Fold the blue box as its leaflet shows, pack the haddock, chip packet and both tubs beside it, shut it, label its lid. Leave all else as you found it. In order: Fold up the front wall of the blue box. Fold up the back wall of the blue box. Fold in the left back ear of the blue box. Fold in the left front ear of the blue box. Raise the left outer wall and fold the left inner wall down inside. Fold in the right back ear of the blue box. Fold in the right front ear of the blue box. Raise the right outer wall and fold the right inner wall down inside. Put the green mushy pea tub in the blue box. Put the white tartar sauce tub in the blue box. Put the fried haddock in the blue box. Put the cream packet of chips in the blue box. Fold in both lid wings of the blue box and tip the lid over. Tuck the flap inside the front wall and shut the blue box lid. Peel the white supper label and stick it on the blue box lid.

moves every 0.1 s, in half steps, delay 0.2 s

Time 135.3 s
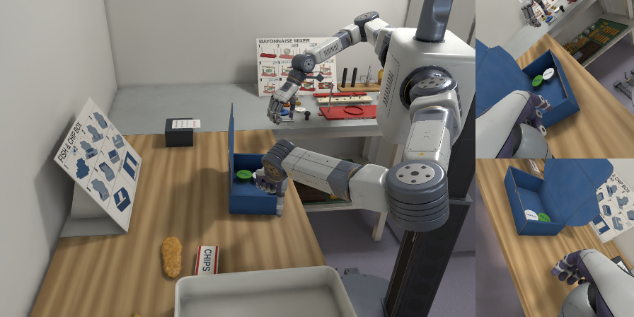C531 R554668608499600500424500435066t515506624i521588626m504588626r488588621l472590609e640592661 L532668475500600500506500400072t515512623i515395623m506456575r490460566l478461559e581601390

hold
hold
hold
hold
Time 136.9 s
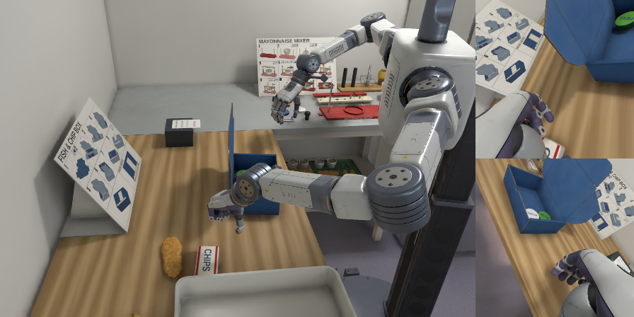C531 R556668609499600500423500436066t515506624i521588626m504588626r488588621l472590609e642592660 L496679459501600500580499440037t515490621i515419616m506457574r490460565l479461559e575605393

L409516476498436501500t500501497e455524539
L409516476498436501500i500499500e452530546
L410516478498436501500e449530554
L407518477498436501500e447528561
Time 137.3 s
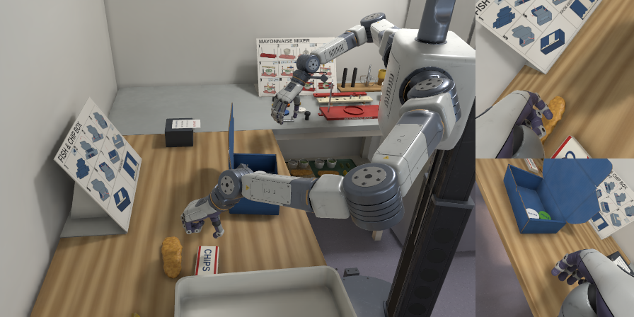C531 R556668609499600500423500436066t515506624i521588626m504588626r488588621l472590609e642592660 L479682454501600500598499479039t515491615i515416616m506456575r490460566l479461559e566610400

L414516479498440501500e443524566
L443510487498460501500
hold
L496498498
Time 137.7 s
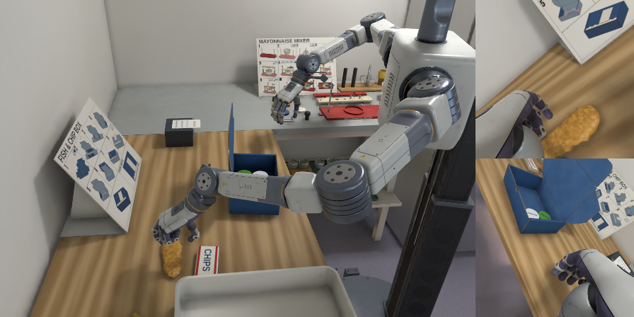C531 R555668609500600500423500436066t515506624i521588626m504588626r488588621l472590609e642592660 L463685450501600500599499516039t515490615i515416616m506456575r490460566l479461559e556614411

hold
hold
hold
hold
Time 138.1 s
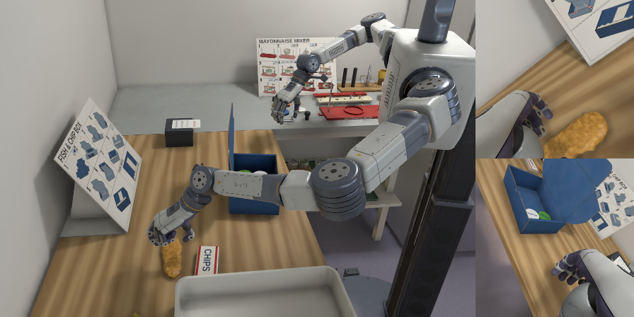C531 R556668609499600500423500436066t515506624i521588626m504588626r488588621l472590609e642592660 L463685449500600500598500518039t515490615i515416616m506456575r490460566l479461559e556614412

L500502503
hold
hold
hold
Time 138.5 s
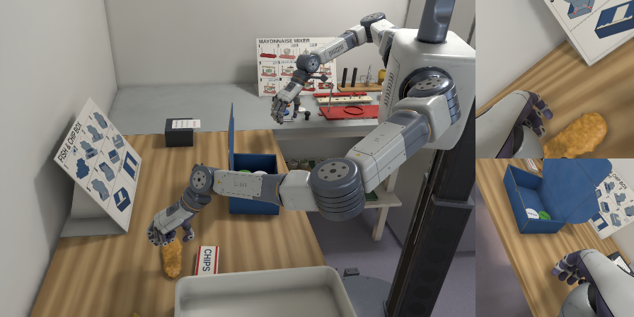C531 R556668609499600500423500436066t515506624i521588626m504588626r488588621l472590609e642592660 L463685450500600500598500517039t515490615i515416616m506456575r490460566l479461559e556615412

L497526500500498500500
L496550498500496500500
L496560498
L496548498
L499538498
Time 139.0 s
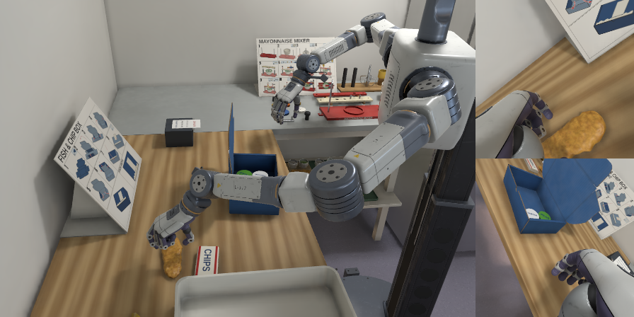C531 R556668609499600500423500436066t515506624i521588626m504588626r488588621l472590609e642592660 L462691450500600500598500519039t515490615i515416616m506456575r490460566l479461559e555618415

L501532502
L501518502
L500508500
hold
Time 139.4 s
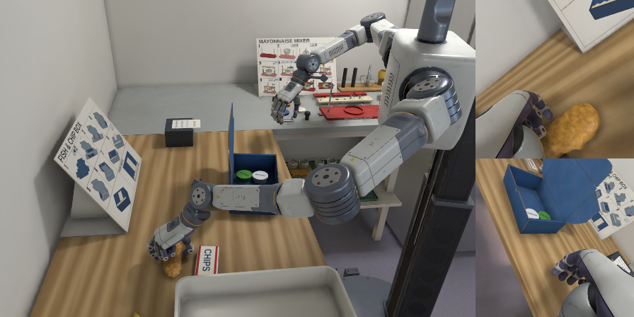C531 R556668609499600500423500436066t515506624i521588626m504588626r488588621l472590609e642592660 L462698450500600500598500519040t515491615i515416616m506456575r490460566l479461559e555621417

Lt500500501
hold
Lt501495493i501505493
L499510498
L499510498t501495493i501505493
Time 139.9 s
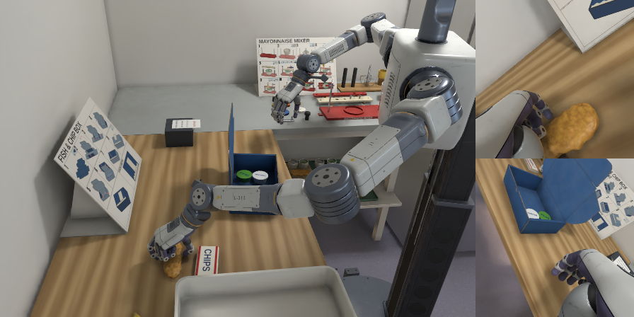C531 R556668609499600500423500436066t515506624i521588626m504588626r488588621l472590609e642592660 L462698450500600500598500519038t515490614i515417615m506456575r490460566l479461559e555621417

L500506500t500501502i501504497
Lt500498500i500501501
L500504500t500495499i500503501m500500498r500500498l500500499
L500508500t500492498i500505500m500500497r500500497l500500497
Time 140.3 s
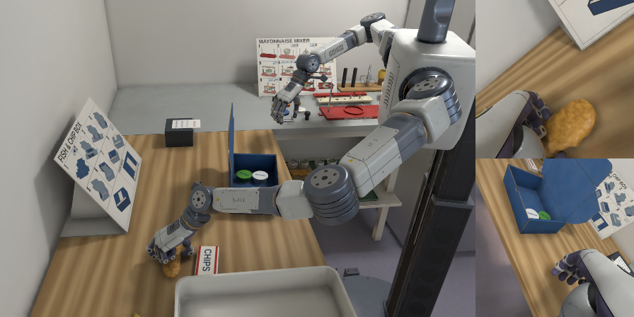C531 R556668609499600500423500436066t515506624i521588626m504588626r488588621l472590609e642592660 L462699449500600500598500519032t515486610i516421608m506456575r490460566l479461559e555621417

L500508500i501507498m500500497l501500497
L500504500t501493499m500500497r500500497
L500500500m500500497r500500497l501499498
L500492500t501494499m500500497l500500498
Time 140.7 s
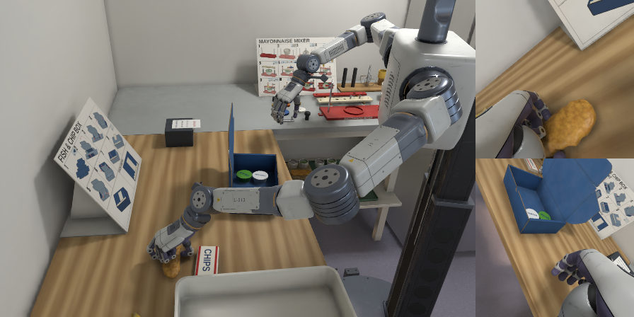C531 R556668609499600500423500436066t515506624i521588626m504588626r488588621l472590609e642592660 L462700449500600500598500519030t515484608i516422609m506456571r490460563l479461557e555622418

L500482500m500500497r500500497l500500498
L500466500m500500497l500500498
L500452500m500500497r500499497l500499498
L499456498
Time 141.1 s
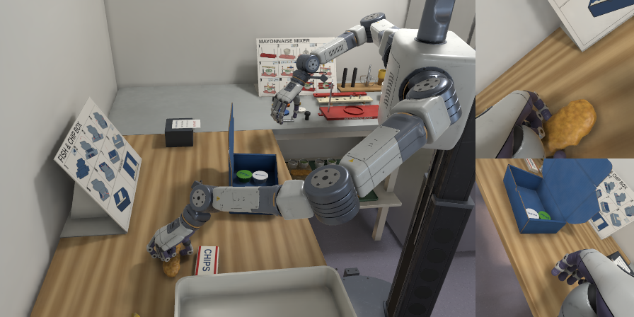C531 R555668609500600500423500436066t515506624i521588626m504588626r488588621l472590609e642592660 L462697450500600500598500519029t516483608i516422609m506456567r490460560l479460554e555621416

L500474500m500500497r500499498l500499498
hold
Lm500499498r499499498
hold
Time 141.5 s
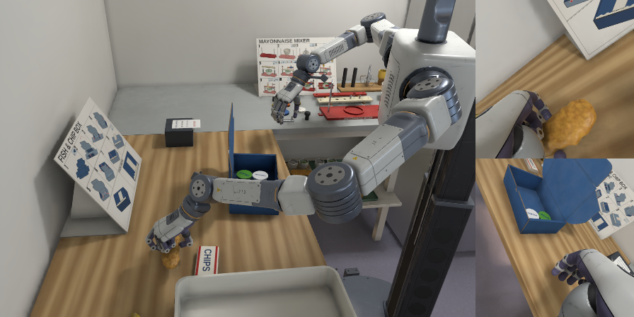C531 R556668609499600500423500436066t515506624i521588626m504588626r488588621l472590609e642592660 L462691449500600500598500519029t516483608i516422609m506456564r491459557l478459552e555618415

hold
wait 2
L502498499
hold
hold
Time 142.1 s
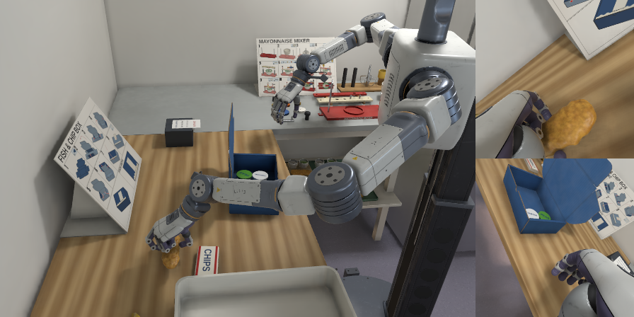C531 R556668609499600500423500436066t515506624i521588626m504588626r488588621l472590609e642592660 L462691449500600500598500519030t516483608i516422609m506455563r490458556l478459551e556618414

hold
L500454500e500474487
L507412502e504456473
L532396511501502502500
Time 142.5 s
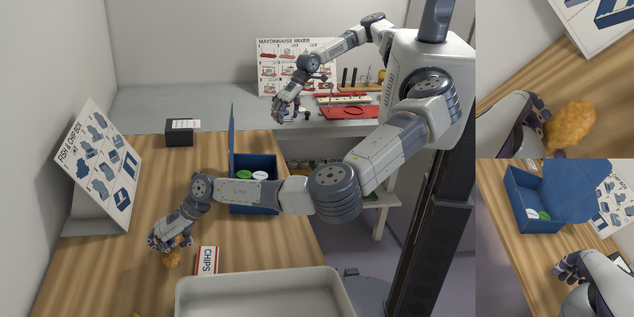C531 R556668609500600500423500436066t515506624i521588626m504588626r488588621l472590609e642592660 L462690449500600500598500519030t516483608i516422609m506455563r490458556l478459551e556617414

L569422522500506500500
L595456529500510500500
L609482533500512500500
L616500535500512497500
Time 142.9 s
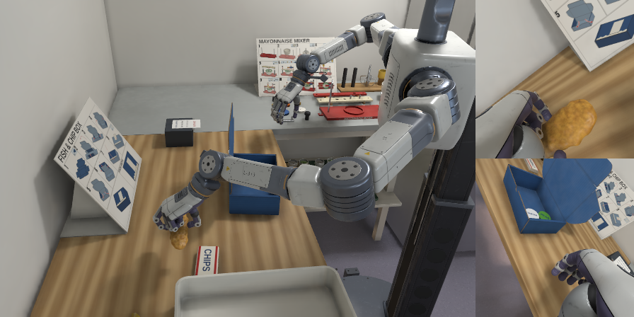C531 R556668609499600500423500436066t515506624i521588626m504588626r488588621l472590609e642592660 L473673453499600500599501516029t516483608i516423609m506455563r490458556l478459551e561610404

L618502538500512497500
L618502538500512497500e542490466
L620500537500512500500e540484467
L617500537500510500500
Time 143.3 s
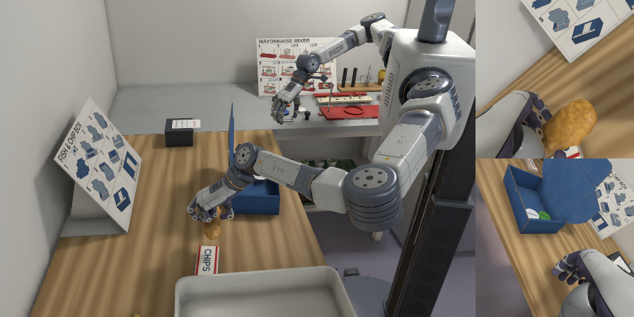C531 R556668609499600500423500436066t515506624i521588626m504588626r488588621l472590609e642592660 L495673459500600500600500508029t516483608i516423609m506455563r490458556l478459551e571608396

L615502538502510499500
L613502545500512497500
L604502555500514497500
L578502578500514497500
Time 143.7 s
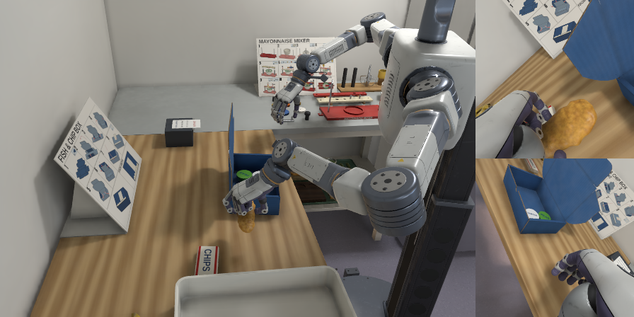C531 R556668609499600500423500436066t515506624i521588626m504588626r488588621l472590609e642592660 L518673467499600500600501501029t516483608i516423609m506455563r490458556l478459551e577607392

L546504599502516499500
L508504612500514500500e423546570
L480504616500514500500e415542586
L460504617500512500500e416536596
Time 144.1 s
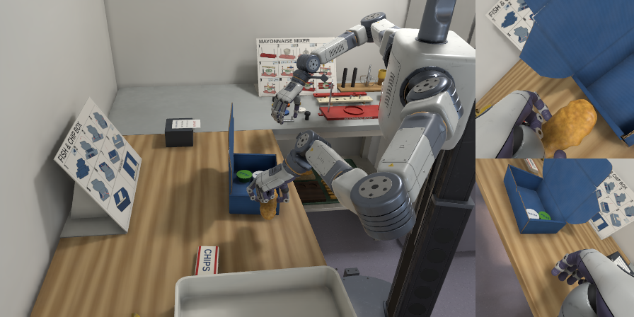C531 R556668609499600500423500436066t515506624i521588626m504588626r488588621l472590609e642592660 L529674484500600500600500491029t516483608i516423609m506455563r490458556l478459551e569614400

L458504616500512500500e425532599
L458504614500510500500e434528602
L461508608500510500500e445524598
L468530588500508500500e464526580
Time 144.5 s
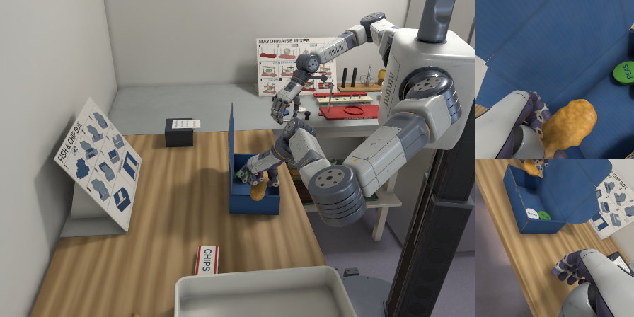C531 R556668609499600500423500436066t515506624i521588626m504588626r488588621l472590609e642592660 L521675506500600500599500483029t516483608i516423609m506455563r490458556l478459551e554621419

L478554562500506500500e484530557
L488576530e502536532
L496582508e511536514
L499574498501500502500e515532506
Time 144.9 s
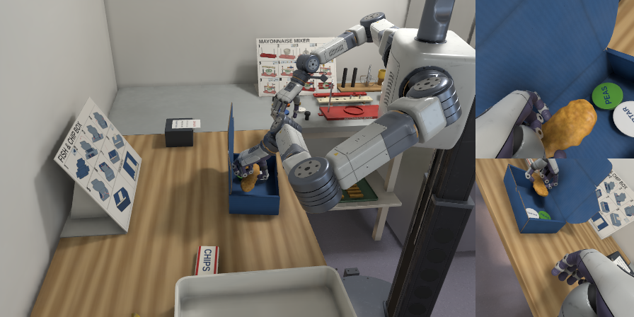C531 R556668609500600500423500436066t515506624i521588626m504588626r488588621l472590609e642592660 L516684520501600499598499479029t516483608i516423609m506455563r490458556l478459551e549627432

L500562497e513526503
L500548500e511520504
L500538500e508516504
L500522500e504508502
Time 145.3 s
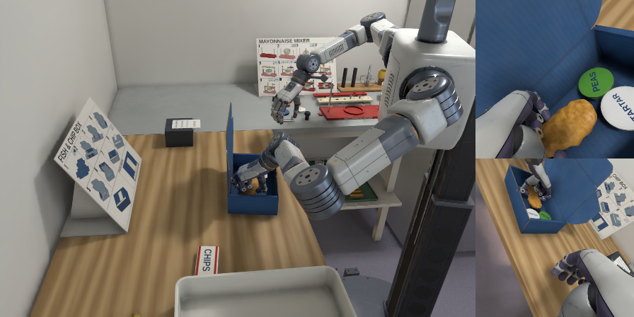C531 R556668609499600500423500436066t515506624i521588626m504588626r488588621l472590609e642592660 L516697520500600500598500479029t516483608i516423609m506455563r490458556l478459551e551632433

hold
hold
hold
L498500501500500500500
hold
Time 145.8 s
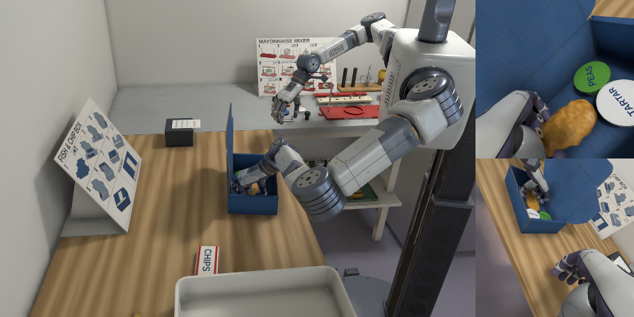C531 R556668609499600500423500436066t515506624i521588626m504588626r488588621l472590609e642592660 L516699520500600500598500479028t516483607i516423608m506455563r490458556l478459551e552633433

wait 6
Lr500499500l500499500
Lt500498500i500502500
Lt500501500i500499500r500501500l500501500
Lt500502501i500498500r500501500l500501500
Lt499504503i499496503
Lt499508508i500495507m500501503r500501502l501500501
Lt498507508i499495508m500500506r500501504l501501503
Li500493507m500500506r500499505
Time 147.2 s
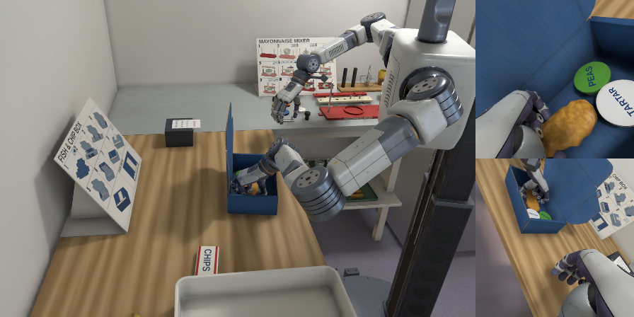C531 R556668609499600500423500436066t515506624i521588626m504588626r488588621l472590609e642592660 L516699520500600500598500479033t515486610i515420611m506455563r490459556l478459551e552633433

Lt499506503i500494505m500500506r500500506l500501505
L503510497t499507502i500493503m500501505
L502510496t500507501m500501504r500501503l501501504
L502508496t501505501r500500502
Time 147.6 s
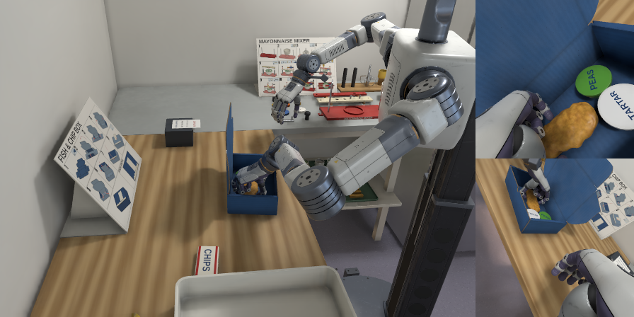C531 R556668609499600500423499436066t515506624i521588626m504588626r488588621l472590609e642592660 L516697521499600501598501479037t514489616i515418618m506456571r490459563l478461556e552632433

L502504496t501504500i500494500r500500502
L500486497t501503500i499494500m500500501l500500501
L499458498t501501499i499496499
L497422500t501498499i500501498
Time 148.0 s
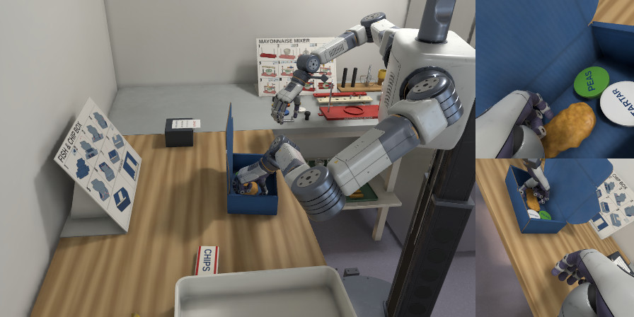C531 R556668609499600500423500436066t515506624i521588626m504588626r488588621l472590609e642592660 L516697520499600500598501479044t514494617i516414619m506457574r490460566l479461559e552632433

L502398499t500497499i500504498e480454491
L513400482499508498500t500497500i500504499
L530420455499522498500t500498500
L548456425499534498500
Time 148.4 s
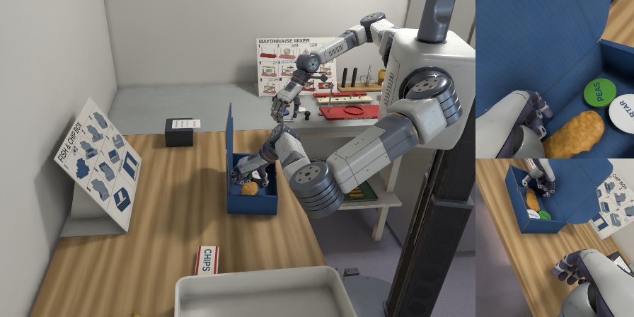C531 R556668609499600500423500436066t515506624i521588626m504588626r488588621l472590609e642592660 L516681520499600501598501479042t515492616i515414617m506457574r490460566l479461559e549624430

L557480408500544500500
L554496398500550500500
L540502391500554500500
L512502390500556497500e592426398
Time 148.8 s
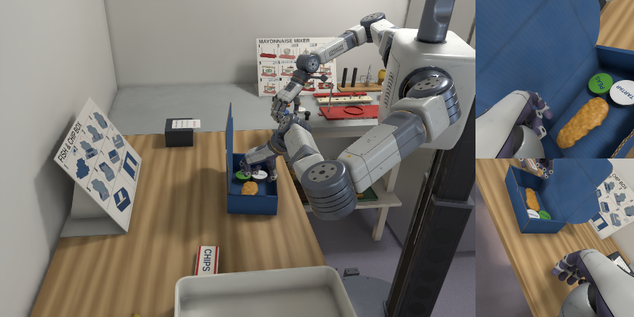C531 R556668609499600500423500436066t515506624i521588626m504588626r488588621l472590609e642592660 L525673505500600500590500456040t515491616i515415617m506457574r490460566l479461559e560616408

L482500391500556497500e578422422
L452500400502552499500e554434452
L436500411501548502500
L427500422500544500500
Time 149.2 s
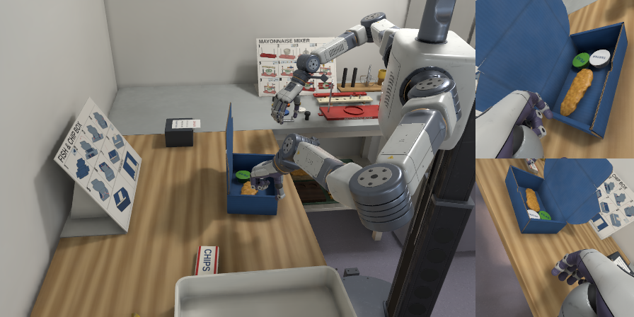C531 R556668609499600500423500436066t515506624i521588626m504588626r488588621l472590609e642592660 L527673484501600499568499427039t515491616i515415617m506457574r490460566l479461559e575602392

L426502424500542500500
L424500425500542500500
L420500420500546500500
L419500419500548500500
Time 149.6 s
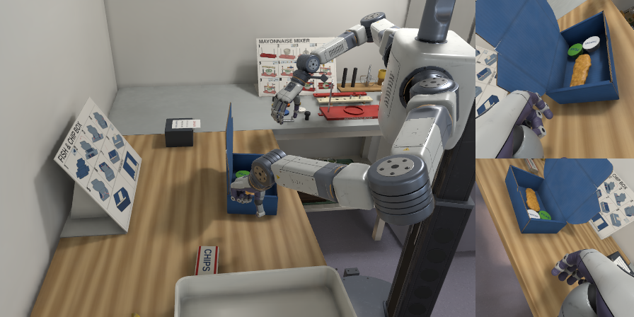C531 R556668609499600500423500436066t515506624i521588626m504588626r488588621l472590609e642592660 L512673469500600500544500410039t515491616i515415617m506457574r490460566l479461559e575599391

L419502419500548500500
L420510420500546500500
L436534436500538500500
L453554451501528502500e447530553
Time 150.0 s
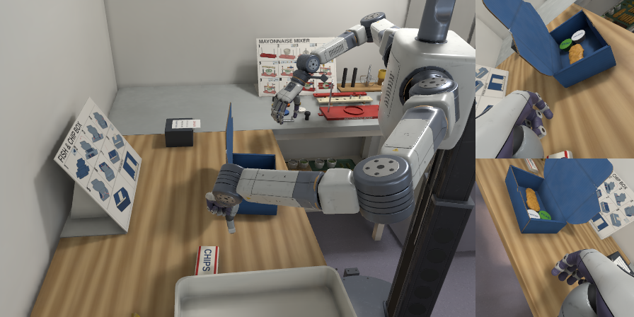C531 R556668609499600500423500436066t515506624i521588626m504588626r488588621l472590609e642592660 L497674453500600500515500401039t515491616i515415617m506457574r490460566l479461559e567604398

L476548473
hold
hold
hold
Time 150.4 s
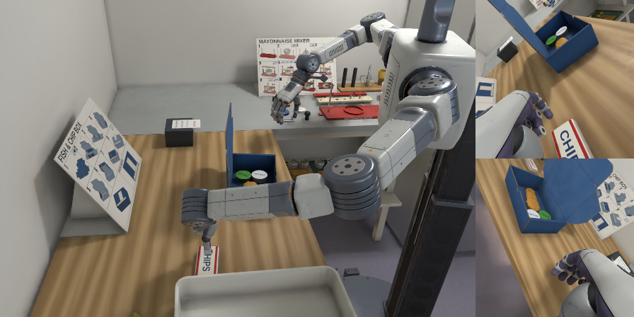C531 R555668609500600500423500436066t515506624i521588626m504588626r488588621l472590609e642592660 L489682445500600501499501400040t515491616i515415617m506457574r490460566l479461559e560608406

hold
hold
L499502498
hold
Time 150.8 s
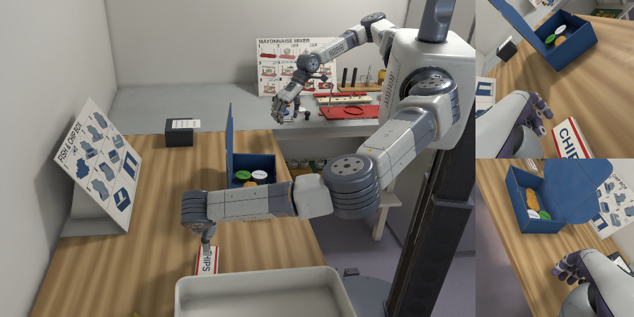C531 R556668609499600500423500436066t515506624i521588626m504588626r488588621l472590609e642592660 L489681445500600501499501400040t515491616i515415617m506457574r490460566l479461559e560608405

L499500498
hold
hold
hold
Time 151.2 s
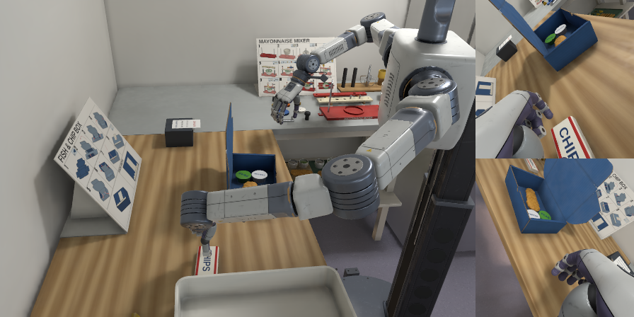C531 R556668609499600500423500436066t515506624i521588626m504588626r488588621l472590609e642592660 L489682445500600501499501400040t515491616i515415617m506457574r490460566l479461559e560608406

hold
Lt501506502i500492500m500498506r500500502
Lt501521504i502478499m499485526r499497518l501501507
Lt501537498i504465495m498450540r496472543l498491532
Lt499537489i506465490m498429529r495432543l494455544
Li505477491m499433508r497421521l489419520
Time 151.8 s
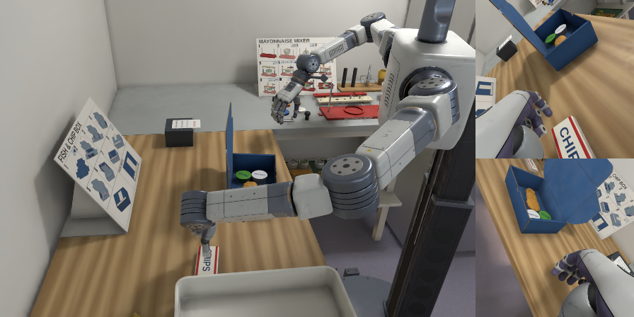C531 R556668609499600500423500436066t515506624i521588626m504588626r488588621l472590609e642592660 L488682445500600501499501400064t516504620i516400617m505450592r490459578l479462564e560608406

Lr501438496l490427494
Lm500481493l496461482
Lt501502497r501488493l502489490
L500506497t500497504i500506505m500502504r500503503l504500501
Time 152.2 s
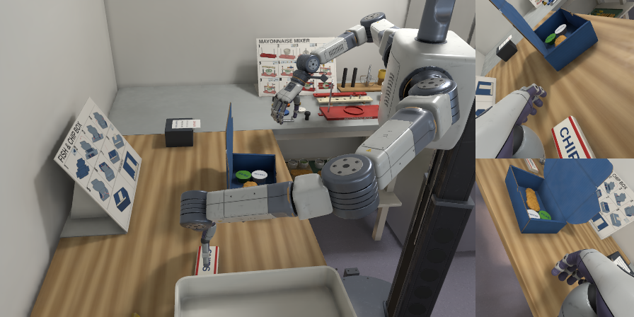C531 R556668609499600500423500436066t515506624i521588626m504588626r488588621l472590609e642592660 L488682445500600501499501400096t515535608i521371607m504376611r487376609l468384593e560608406

L501526492m500504504r500504504l503501501
L504544486t500496504i500506505m500505505l501503503
L504554486t500495503i500504503m500505503r500504503
L501548489i500503502
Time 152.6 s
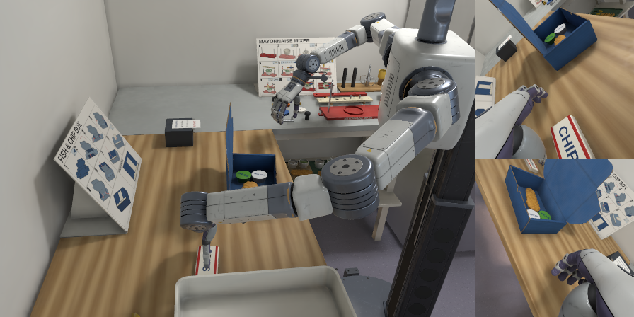C531 R556668609499600500423500436066t515506624i521588626m504588626r488588621l472590609e642592660 L489684444500600501499501400096t515532611i521376612m504374613r487375610l471381590e559610406

L501544494t500497502
L500534500t500501499
L500522500t500498501i500503502m500502501
Lt500501500i500499500m500499500
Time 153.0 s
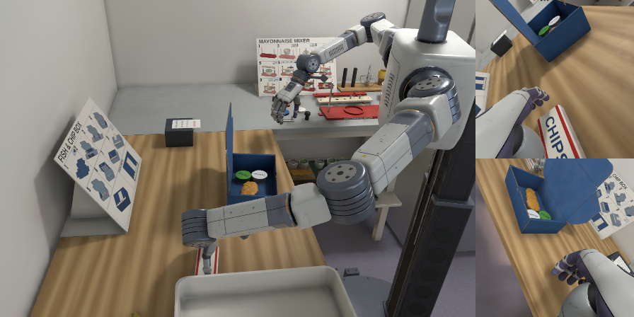C531 R556668609499600500423500436066t515506624i521588626m504588626r488588621l472590609e642592660 L489694442500600501499501400096t515528614i521379614m504379615r487378612l471382591e559615409

Lt500498501i500501500m500501500
Lt500495503i500503501m500502501
Lt500499500i500499500m500499500
Lt500501499i500498500m500499500
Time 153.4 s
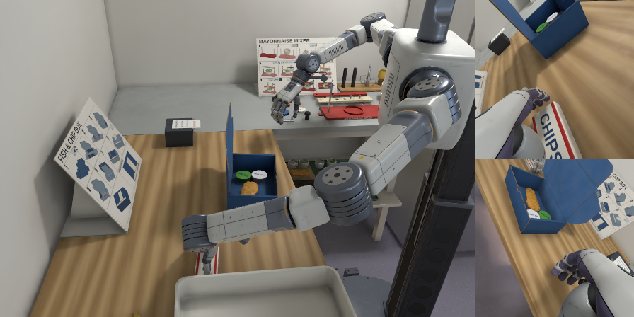C531 R556668609499600500423500436066t515506624i521588626m504588626r488588621l472590609e642592660 L489696442500600501499501400096t515526615i521381615m504380616r487378612l471382591e558615410

Li500498499
L501498502
hold
hold
hold
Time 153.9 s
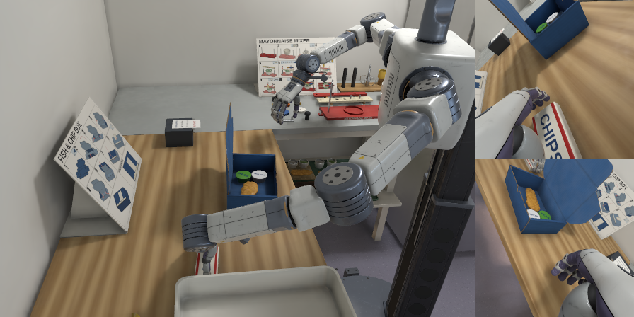C531 R556668609499600500423500436066t515506624i521588626m504588626r488588621l472590609e642592660 L489695442500600501499501400096t514527614i521379615m504379616r487378612l471382591e559615409

Lt501497502i500504503m500505503r500504503l501502503
Lt501496503
Li500505503m500505503r500504503l501504503
Lt500497502i500505503m500504503r500504503l500505505
Li500504503m500504503r500505503l500505504
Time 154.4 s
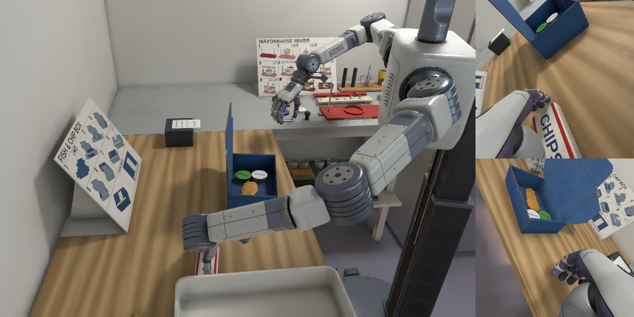C531 R556668609499600500423500436066t515506624i521588626m504588626r488588621l472590609e642592660 L489695442500600501499501400096t515523617i521383617m504384619r487382615l472386595e559615409

Lt500498501i500503503m500504503r500505503l500510507
Lt500497502i500504503m500504503r500505503l500504503
Lt500497502i500507504m500505503r500504503l500506504
Lt500497502i500508504m500505503r500504503l500504502
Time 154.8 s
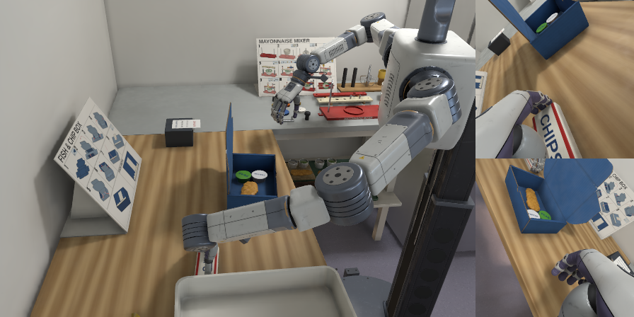C531 R556668609499600500423500436066t515506624i521588626m504588626r488588621l472590609e642592660 L489695442500600501499501400096t515520619i521387621m504388623r487388619l472395602e559615409

Lt500494503i500503501m500506502r500505502
Lt500497501m500506501r500506501
L500502497t500499500m500505500r500506500l500499500
Lt500495501i500503501m500501500r500502500l500500501
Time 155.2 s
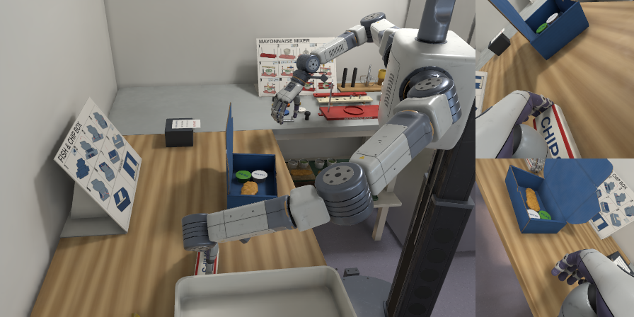C531 R556668609499600500423500436066t515506624i521588626m504588626r488588621l472590609e642592660 L489695442500600501499501400096t515518620i521392623m504394625r487394621l472399604e559615409

Lt500490503i500505502
Lt500486504i500507502m500502501r500503501
Lm500504501
L501500502t499489503m500505501
